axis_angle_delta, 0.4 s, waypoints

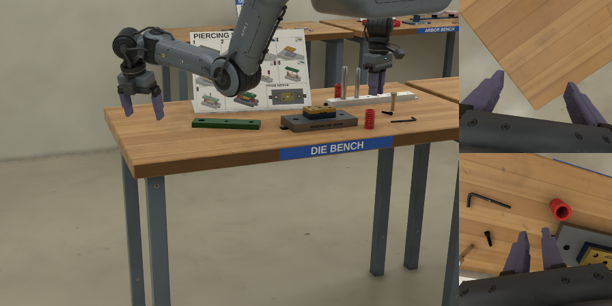R 374 -420 111, 0 0 -100, -15 99 0, 22. L 559 317 116, 11 -22 -97, -88 -48 1, 94. Base. Camera -955 1050 566, 78 -53 -32, -56 -83 -1

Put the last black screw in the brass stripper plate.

right position: 1.6 -8.9 -1.8; rotation: -0.06 -0.74 -0.67 24.8; gripper: 2.6
left position: 0.0 0.0 0.0
base: 0.0 0.0 0.0
